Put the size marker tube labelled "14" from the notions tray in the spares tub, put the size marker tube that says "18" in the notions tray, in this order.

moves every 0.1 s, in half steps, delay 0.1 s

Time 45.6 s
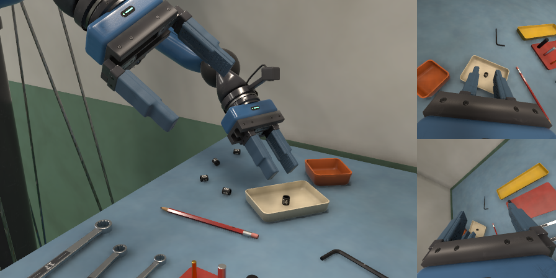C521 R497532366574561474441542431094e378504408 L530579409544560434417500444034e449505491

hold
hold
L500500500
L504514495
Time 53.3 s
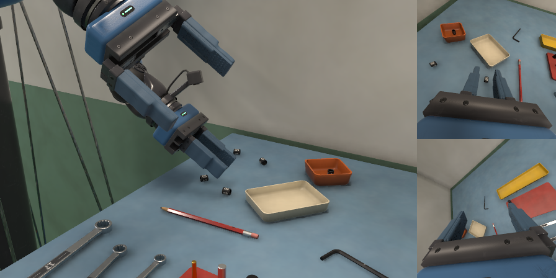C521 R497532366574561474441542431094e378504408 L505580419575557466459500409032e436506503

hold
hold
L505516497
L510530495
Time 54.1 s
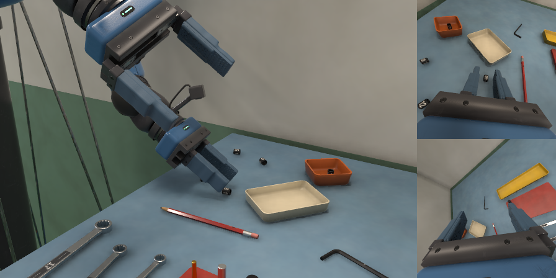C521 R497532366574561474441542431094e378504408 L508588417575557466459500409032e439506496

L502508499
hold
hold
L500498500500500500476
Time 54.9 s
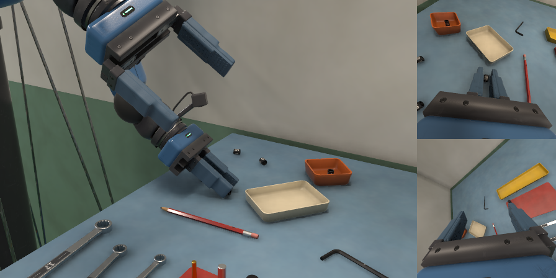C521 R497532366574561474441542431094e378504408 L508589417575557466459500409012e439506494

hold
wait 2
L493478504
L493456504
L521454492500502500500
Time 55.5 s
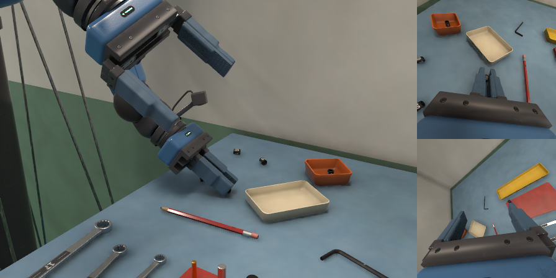C521 R497532366574561474441542431094e378504408 L508584417575557466459500409012e438506499

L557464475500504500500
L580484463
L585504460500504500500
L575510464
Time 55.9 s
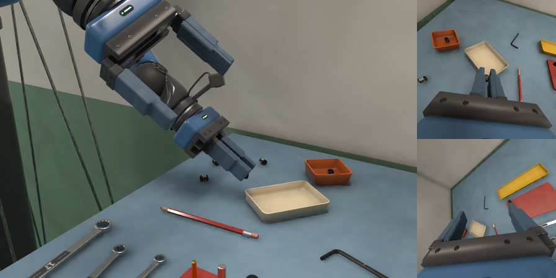C521 R497532366574561474441542431094e378504408 L523580410574557464456500410012e444505490

L557508475
L529502488
L507500498
L498498501500502500500
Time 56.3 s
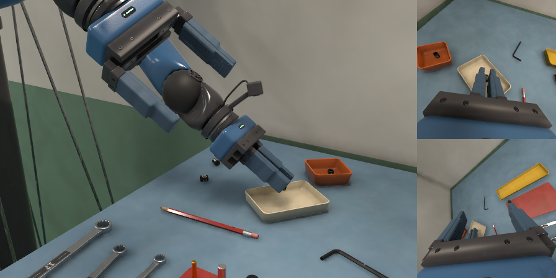C521 R497532366574561474441542431094e378504407 L531582407574557464456500410011e449503483

hold
L500500500
L502504499
L505512497
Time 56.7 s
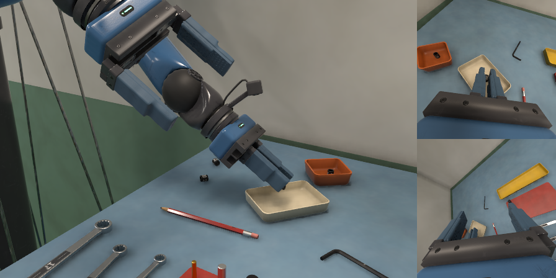C521 R497532366574561474441542431094e378504408 L531581407573557463455500411011e449503483

L507520496
L507524496
L507520496
L505516497
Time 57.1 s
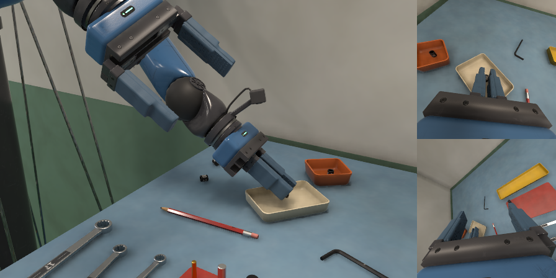C521 R497532366574561474441542431094e378504408 L532586406573557463455500411011e454501478

L502512499
hold
L500502500
L500500500
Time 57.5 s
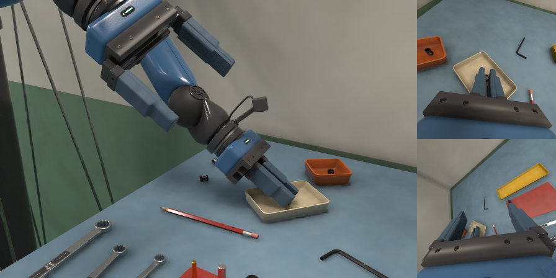C521 R497532366574561474441542431094e378504408 L533588406573557463455500411011e455500475

hold
L500500500500500500510
hold
hold
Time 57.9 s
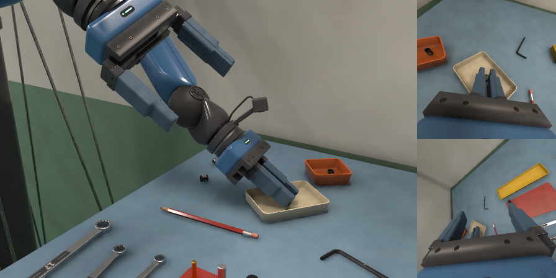C521 R497532366574561474441542431094e378504408 L533588406573557463455500411020e455500475

hold
L499496502
L493478504
L485456508
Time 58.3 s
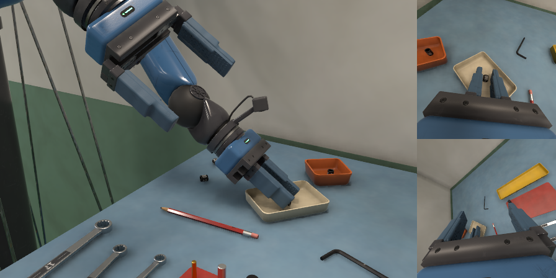C521 R497532366574561474441542431094e378504408 L532585406573557463455500411021e453501478

L476432512
L470418516500500500523
L470420516
L476432512
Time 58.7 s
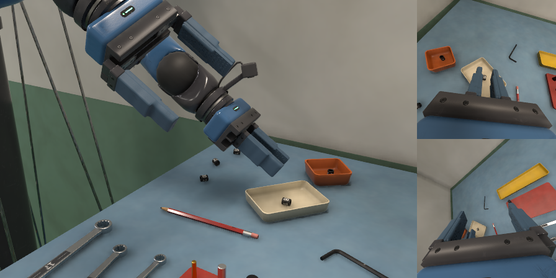C521 R497532366575561474441542431094e378504408 L527570409573558463455500411021e443505492

L486458506
hold
L502498499
hold
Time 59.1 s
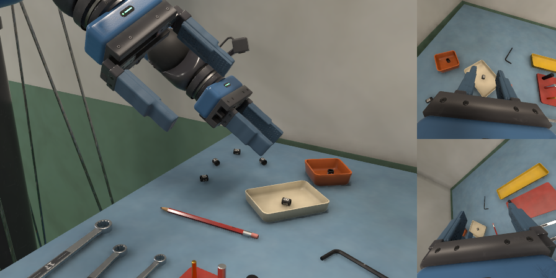C521 R497532366574561474441542431094e378504408 L525565410573558463455500411044e440506495

hold
hold
hold
hold
hold
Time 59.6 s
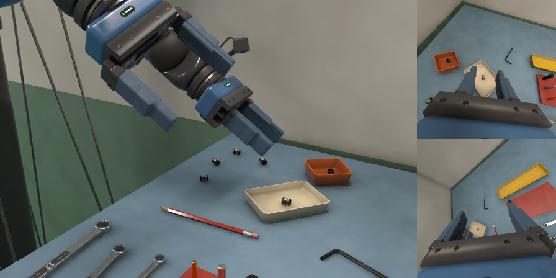C521 R497532366574561474441542431094e378504408 L525565410573557463455500411044e440506495

hold
hold
hold
hold
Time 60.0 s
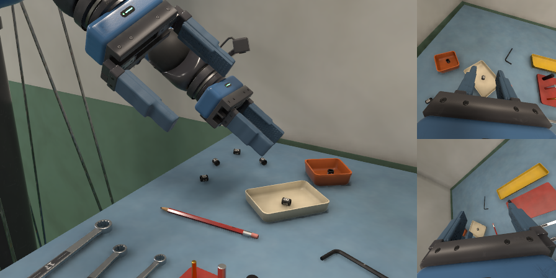C521 R497532366574561474441542431094e378504408 L525565410573557463455500411044e440506495

hold
hold
hold
hold
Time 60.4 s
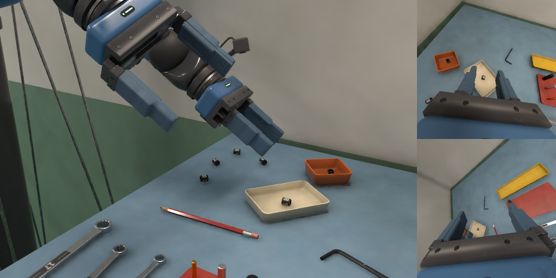C521 R497532366574561474441542431094e378504408 L525565410573557463455500411044e440506495

done
